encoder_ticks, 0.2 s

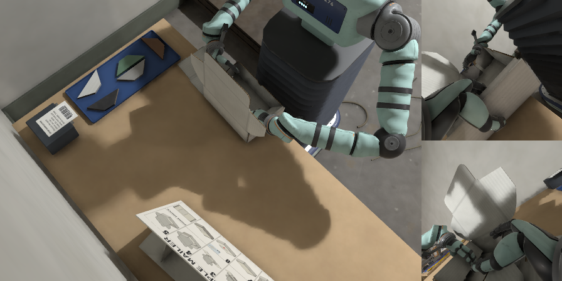R joints -16 19 -7 113 122 -48 3, 336 -122 879, 5 100 -4, 99 -4 10, 61, tips 17 5 106, 18 79 106, 7 79 106. L joints 50 48 -61 106 103 -63 -25, 383 65 831, 0 -5 -100, 13 99 -5, 42, tips 13 -15 104, 18 -70 105, 3 -71 105. Torso joints 258. Base. Camera 978 390 2194, -30 -27 -92, -69 73 1
1863,2259,1964,3338,3437,1498,2081,61,17,5,106,18,79,106,7,79,106,2618,2591,1354,3259,3221,1332,1760,42,13,-15,104,18,-70,105,3,-71,105,258,0,0,2048

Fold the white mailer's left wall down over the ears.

1864,2258,1964,3329,3442,1495,2083,71,13,-2,105,18,82,106,3,82,106,2619,2591,1354,3257,3222,1332,1760,41,13,-15,104,18,-68,105,3,-71,105,258,0,0,2048
